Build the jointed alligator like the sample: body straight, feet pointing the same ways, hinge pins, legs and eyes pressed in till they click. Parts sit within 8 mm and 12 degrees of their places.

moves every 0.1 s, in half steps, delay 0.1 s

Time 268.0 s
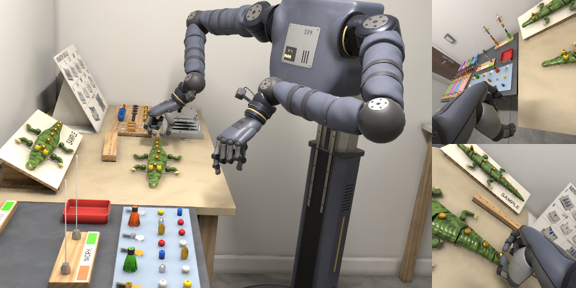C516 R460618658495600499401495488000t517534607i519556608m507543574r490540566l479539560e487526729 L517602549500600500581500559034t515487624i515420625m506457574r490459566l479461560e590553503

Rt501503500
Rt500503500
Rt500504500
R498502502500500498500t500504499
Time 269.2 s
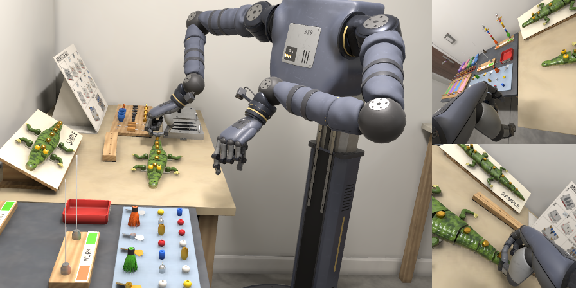C516 R460620658495600499401495488000t517541605i519550606m507543569r490540562l479539556e486527728 L517602549500600500581500559034t515487624i515420625m506457574r490459566l479461560e590553503

R507512497m500500497r500500497l500501498
R504516501m500500497l500501498
R504516503m500500497r500501498l500501498
Rm500501498l500501498
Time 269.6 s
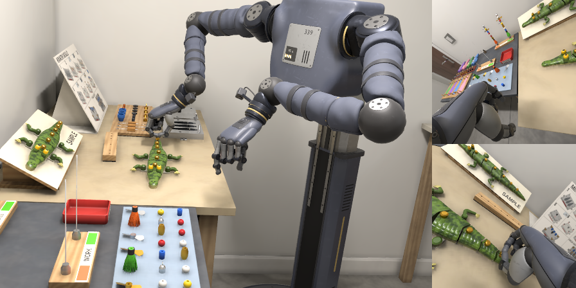C516 R461620658495600499401495488000t517542605i519551607m507543565r491540559l479540553e486528728 L517602549500600500581500559034t515487624i515420625m506457574r490459566l479461560e590553503

R502516502m500501498r499501498
Rr499501499l500501499
Rm500501499l500501499
R501516504r500502499
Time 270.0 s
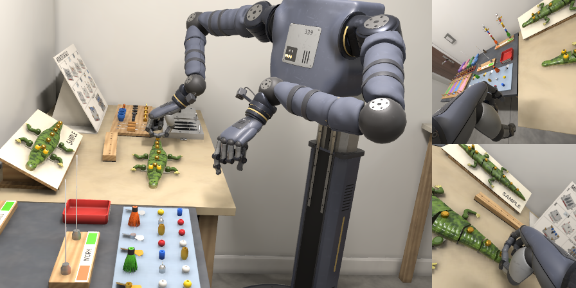C516 R461620658495600499401495488000t517542605i519552606m507544563r490541557l478541551e486528728 L517602549500600500581500559034t515487624i515420625m506457574r490459566l479461560e590553503

R501518504
R499522506
R499524506
hold
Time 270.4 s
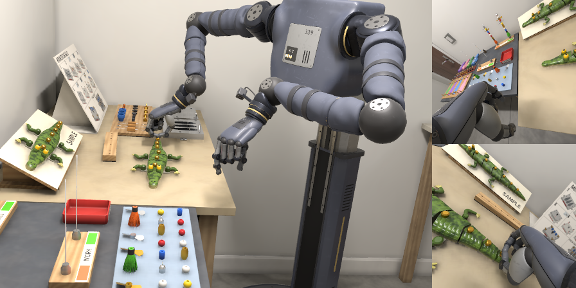C516 R461621658495600499401495488000t517543605i519552606m507545563r490543556l478542551e486529728 L517602549500600500581500559034t515487624i515420625m506457574r490459566l479461560e590553503

R501516506
hold
hold
R500508502t505525479i506475479m500500501l500500501
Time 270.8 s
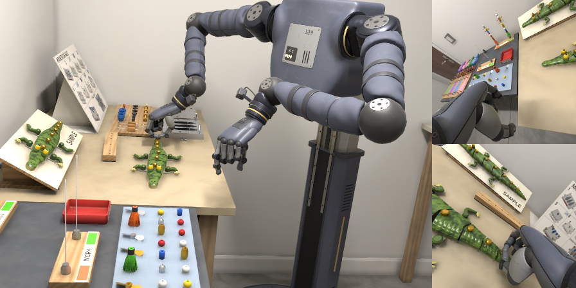C516 R461621658495600499401495488000t517543605i519552606m507545563r490543556l478542551e486528728 L517602549500600500581500559034t515487624i515420625m506457574r490459566l479461560e590553503

R500498502503500496500t503513490i503486490m500499505r500498503l501499503
R500484502t501497499i500502499m499499509r500499505l501498507
R500468510t500495501i499505501m499498509r500498506l500498505
R506450539t500487502i498513502m500500504l500499503
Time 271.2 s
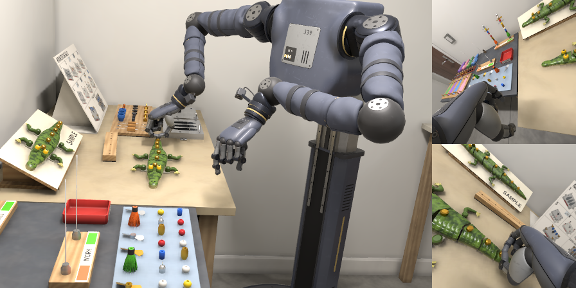C516 R461619658496600500401496488000t517541605i520552606m506544569r490541560l479540555e487526729 L516602549500600500581500559034t515487624i515420625m506457574r490459566l479461560e590553503

R510440573t499482503i497520502m500500502r500500502l500500502e555406546 Le500502500
R513440593t499482500i497519500m500500502r500500502
R510448597t499488500m500500502r500500502
R508464574r500500502l501500501
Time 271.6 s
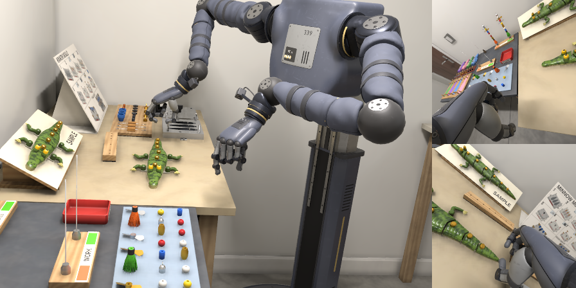C516 R463607674496600500401496488021t516522607i516573608m506543573r490541563l478540558e501504738 L517602549500600500581500559034t515487624i515420625m506457574r490459566l479461560e590553503

R505478545i500501500r500500502
R503490521500500500500t500499500l500500501
hold
hold
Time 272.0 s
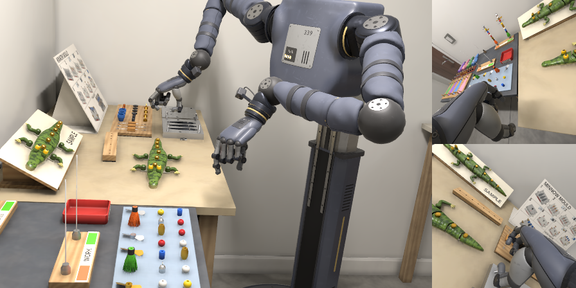C516 R464603683496600500401496488026t516519607i516576607m506543574r490541566l479539559e507497739 L517602549500600500581500559034t515487624i515420625m506457574r490459566l479461560e590553503

hold
R500492500
R500482500
R500468500
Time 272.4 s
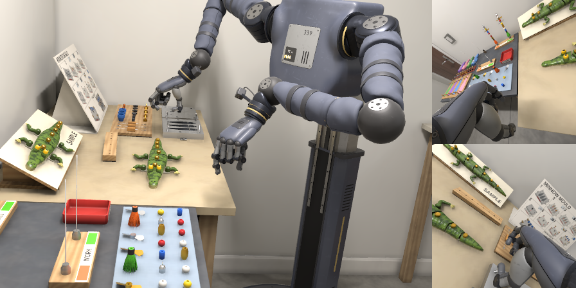C516 R463601683496600500401496488026t516518607i516575608m506543574r490541566l478539559e508496740 L517602549500600500581500559034t515487624i515420625m506457574r490459566l479461560e590553503

R500458500
R502462500
R502474498
R498488500
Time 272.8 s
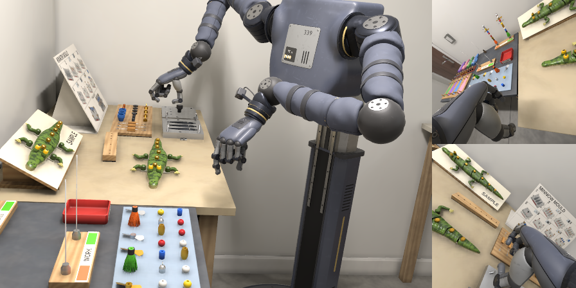C516 R464594683496600500401496488026t516518607i516575608m506543574r490541566l478539559e512490739 L517602549500600500581500559034t515487624i515420625m506457574r490459566l479461560e590553503

hold
hold
hold
hold
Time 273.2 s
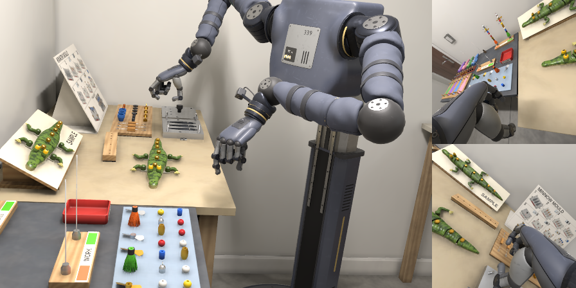C516 R463593683496600500401496488026t516518607i516575608m506543574r490541566l478539559e513489739 L517602549500600500581500559034t515487624i515420625m506457574r490459566l479461560e590553503

R500500498
R497500493502496500500
R492500487504492503500
R489500480506490503500
R486502473506486503500
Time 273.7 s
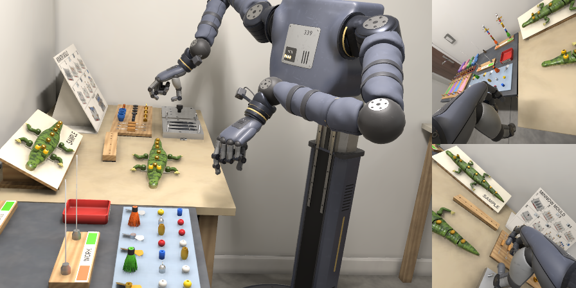C516 R462593681495600502402495483026t516518607i516575608m506543574r490541566l478539559e510491739 L517602549500600500581500559034t515487624i515420625m506457574r490459566l479461560e590553503

R483502467508482503500
R480502460509480506500
R480500452509478508500e458526487
R481500446511478508500
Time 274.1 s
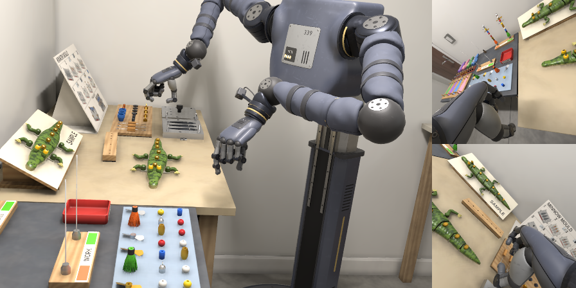C516 R458593672490599507405493468026t516518607i516575608m506543574r490541566l478539559e503496737 L517602549500600500581500559034t515487624i515420625m506457574r490459566l479461560e590553503

R480500440511476508500
R481500434511474508500e458552487
R485498431509476508500e456552483
R487496431509476508500e463564482
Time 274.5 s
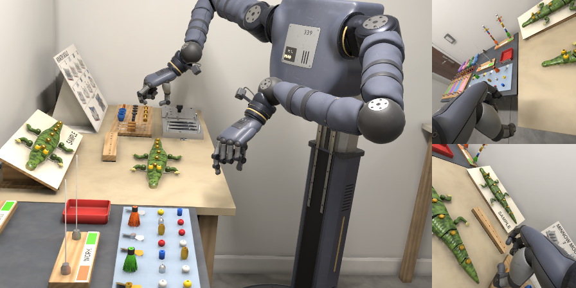C516 R454593660484598512412491453026t516518607i516575608m506543574r490541566l478539559e496504735 L517602549500600500581500559034t515487624i515420625m506457574r490459566l479461560e590553503

R487494431509478508500e468574483
R489492433509480506500
R492492438508482503500e479580478
R495490446508484503500e487584480
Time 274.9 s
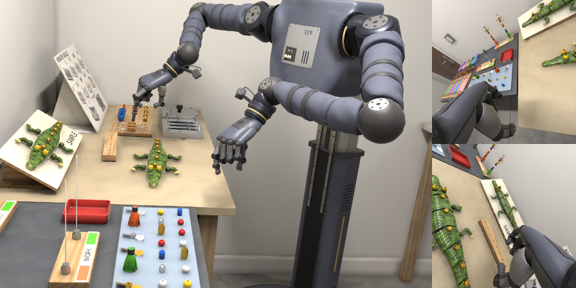C516 R451591644477596516422491438026t516518607i516575608m506543574r490541566l478539559e487524730 L517602549500600500581500559034t515487624i515420625m506457574r490459566l479461560e590553503

R497492459508486501500e499590482
R495488467504488499500e509590481
R498490477503492496500e519590485
R498488488501494494500e529588485
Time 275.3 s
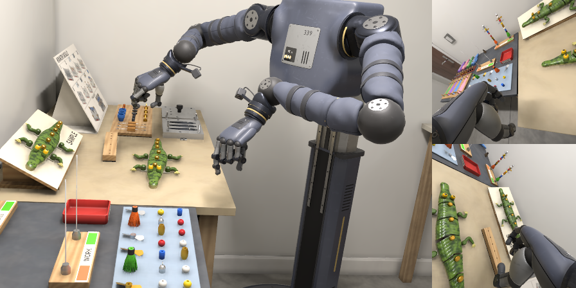C516 R450590637476595518428495431026t516518607i516575608m506543574r490541566l478539559e489543726 L517602549500600500581500559034t515487624i515420625m506457574r490459566l479461560e590553503

R498490498499494492500e539586486
R499492506496496489500e547582488
R502492514492498488500e553576488
R500492524490500488500e559568489
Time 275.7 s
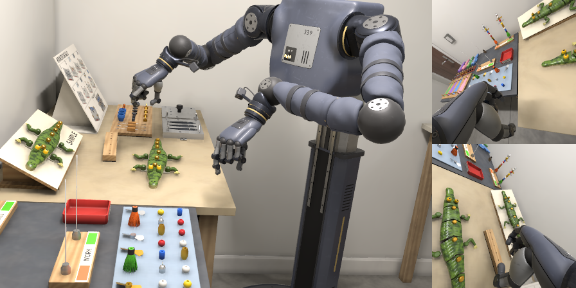C516 R450588638484598514430498429026t516518607i516575608m506543574r490541566l478539559e498561723 L517602549500600500581500559034t515487624i515420625m506457574r490459566l479461560e590553503

R500494535489502490500e562562490
R501496543489504490500e566556491
R504500551489504492500e568550491
R506504560491504492500e570542491
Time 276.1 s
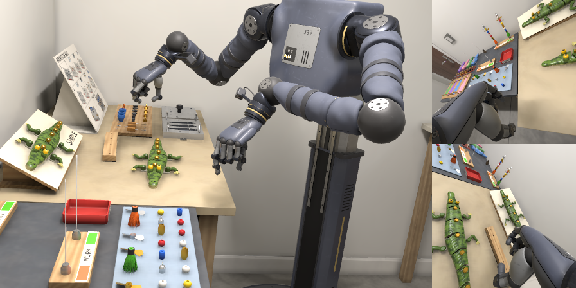C516 R451587645491599507428498430026t516518607i516575608m506543574r490541566l478539559e509570721 L517602549500600500581500559034t515487624i515420625m506457574r490459566l479461560e590553503

R510508564493506493500e570536491
R513510567495508493500e570528491
R517510570495508495500e568524491
R519510568497508495500e564518492
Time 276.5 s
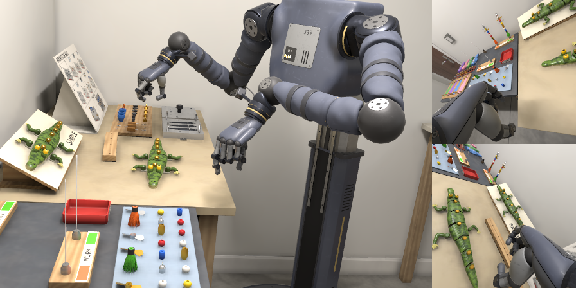C516 R454589661496600501424498435026t516518607i516575608m506543574r490541566l478539559e529580719 L517602549500600500581500559034t515487624i515420625m506457574r490459566l479461560e590553503

R521512566499508496500e558514493
R522510562499506496500e554510493
R521510556498506498500e548506494
R520508548500506498500e541504495
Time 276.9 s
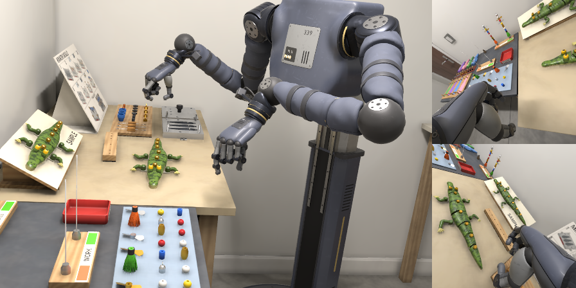C516 R458591673499600499422498438026t516518607i516575608m506543574r490541566l478539559e538582718 L517602549500600500581500559034t515487624i515420625m506457574r490459566l479461560e590553503

R519506542e533502495
R517504533502504498500e527500496
R512504524e521500497
R508502515500502498500
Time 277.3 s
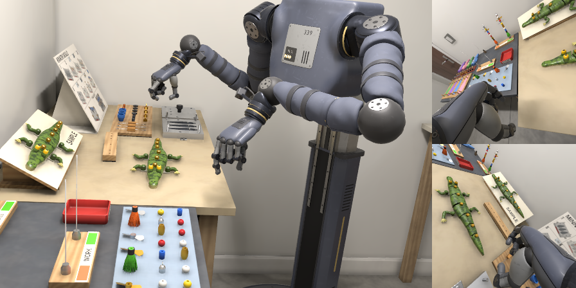C516 R462593682500600500419500441026t516518607i516575608m506543574r490541566l478539559e547582716 L517602549500600500581500559034t515487624i515420625m506457574r490459566l479461560e590553503

R505502507
R502502502
hold
hold
R500504486500504502500t501504500i501496500
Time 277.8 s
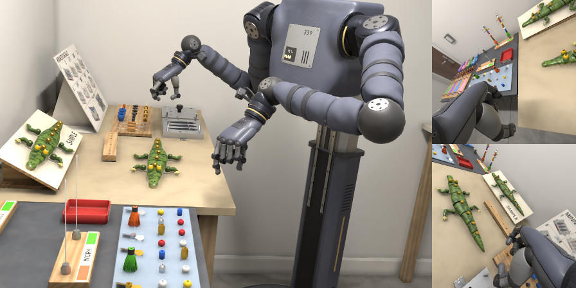C516 R463593683500600500419500441026t516518607i516575608m506543574r490541566l478539559e548582717 L517602549500600500581500559034t515487624i515420625m506457574r490459566l479461560e590553503

R501510470500506502500t501505500i501495500
R502518441500512500500
R504526417500518500500i500495500
R505532399500520502500i500495500e501540435
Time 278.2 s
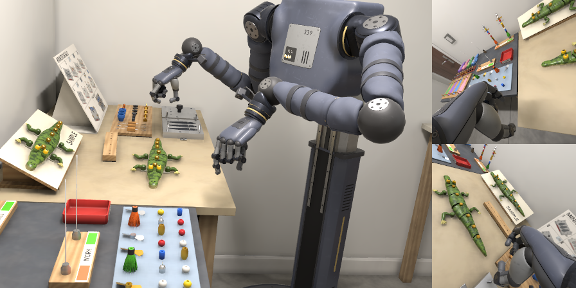C516 R463596674500600500415500447019t517523607i517571607m506543574r490541566l478539559e548586711 L517602549500600500581500559034t515487624i515420625m506457574r490459566l479461560e590553503

R506536390499522504500t500501500
R505536385499524504500t500503500e498538425
R505536385500524502500t500504500e487526443
R505538385500524502500t500502499i500497499e475518457
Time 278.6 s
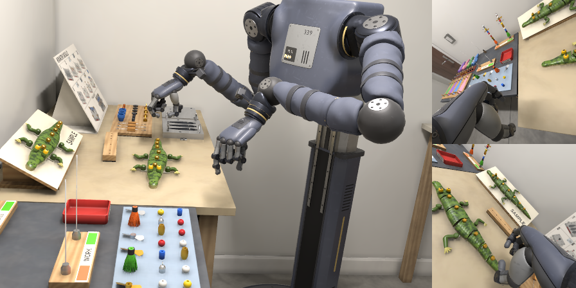C516 R464604650498600500407498462015t517525607i517566608m506543574r490541566l478539559e547594696 L517602549500600500581500559034t515487624i515420625m506457574r490459566l479461560e590553503

R505538387500524502500t501509496i502490496m500500498r500500498l501500498e466516460
R505534397497522504500t500502499i500497499m500500501r500499500l501500500e462514459
R504530414498518502500t500500501i499503501m500500501e461510469
R503528446500512502500e472504483
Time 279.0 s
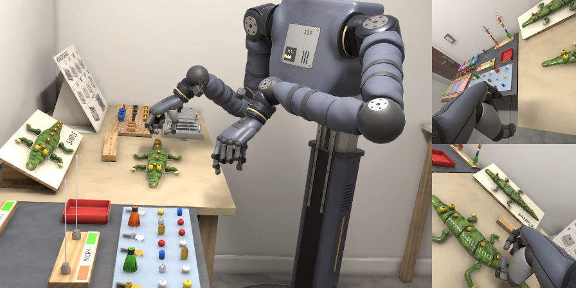C516 R465612627496600499402496478006t517531605i518561606m506543573r490540565l479539559e539597687 L517602549500600500581500559034t515487624i515420625m506457574r490459566l479461560e590553503

R502524476t500498501r500500501e484498501
R501516494500502500500e492496509
Re495498505
hold
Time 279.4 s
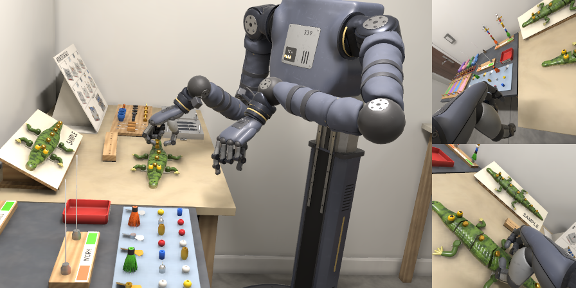C516 R465616622496600500402496483011t517528606i517566607m506543574r490540566l479539559e536597688 L517602549500600500581500559034t515487624i515420625m506457574r490459566l479461560e590553503

hold
R499510494
R497522491
R497526493
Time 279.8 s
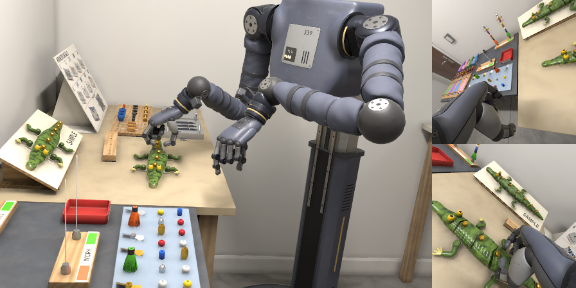C516 R465617621496600500402496482012t517528606i517566607m506543574r490540566l479539559e537597687 L517602549500600500581500559034t515487624i515420625m506457574r490459566l479461560e590553503

R496524497
R492514499
R488504498
R488500498
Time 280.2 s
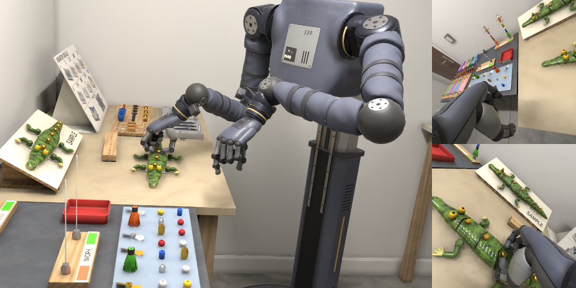C516 R464621620496600500402496482012t517528606i517566607m506543574r490540566l479539559e536597687 L517602549500600500581500559034t515487624i515420625m506457574r490459566l479461560e590553503

R490500498
hold
hold
hold
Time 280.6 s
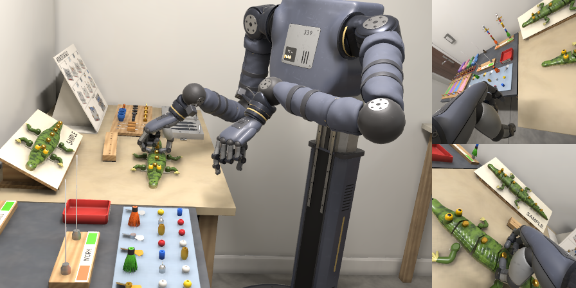C516 R462621620496600500402496482012t517528606i517566607m506543574r490540566l479539559e536597686 L517602549500600500581500559034t515487624i515420625m506457574r490459566l479461560e590553503

R500486500498500500500
R500472500t500495500i500504500
R498460502500498500500t499490500i499509500
R493456505500494500500
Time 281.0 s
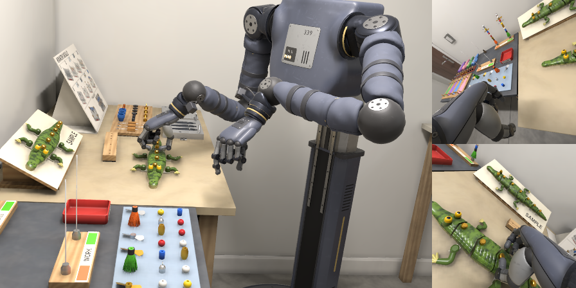C516 R462617620496600499402496482015t517526606i517568607m506543574r490540566l479539559e534597686 L517602549500600500581500559034t515487624i515420625m506457574r490459566l479461560e590553503

R484466512500490500500
R477480518500484500500
R458486536500468500500i500501500
R437486550500454498500
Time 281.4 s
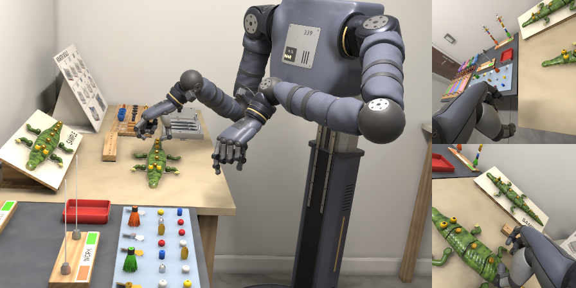C516 R458611623496600499404496472026t516518606i516575607m506543574r490540566l479539559e527595692 L517602549500600500581500559034t515487624i515420625m506457574r490459566l479461560e590553503

R420484564500442498500
R409480570500434500500
R407478574498432500500
R407476572498434500500
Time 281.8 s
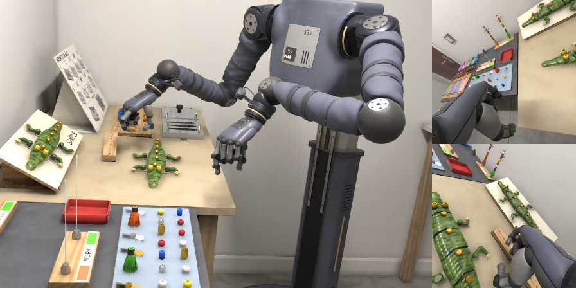C516 R443608635497600499421497438026t516518606i516575607m506543574r490540566l479539559e514584707 L517602549500600500581500559034t515487624i515420625m506457574r490459566l479461560e590553503

R414478567498438500500
R425480559498446502500e438450508
R447486540498460502500
R470492523498476500500
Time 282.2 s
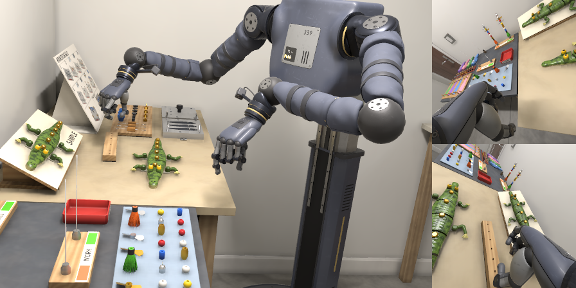C516 R423603650498600497460496409026t516518606i516575607m506543574r490540566l479539559e496567716 L517602549500600500581500559034t515487624i515420625m506457574r490459566l479461560e590553503

R488496510500488500500
hold
hold
R500502500
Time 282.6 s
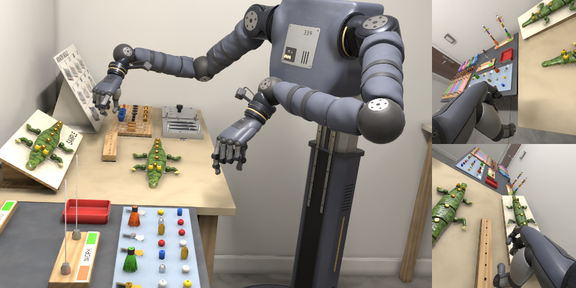C516 R420602652499600496467496406026t516518606i516575607m506543574r490540566l479539559e494566715 L517602549500600500581500559034t515487624i515420625m506457574r490459566l479461560e590553503

hold
R500500500
hold
hold
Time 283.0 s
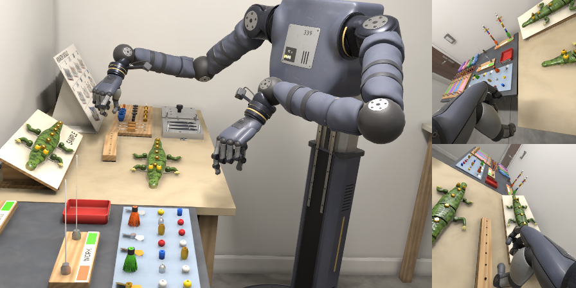C516 R420602652499600496467496406026t516518606i516575607m506543574r490540566l479539559e494566715 L517602549500600500581500559034t515487624i515420625m506457574r490459566l479461560e590553503

hold
hold
hold
hold
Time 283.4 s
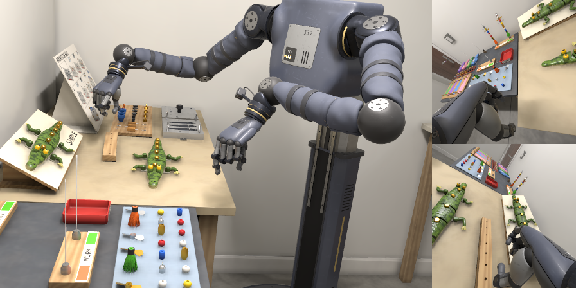C516 R420602652499600496467496406026t516518606i516575607m506543574r490540566l479539559e494566715 L517602549500600500581500559034t515487624i515420625m506457574r490459566l479461560e590553503

hold
hold
hold
hold
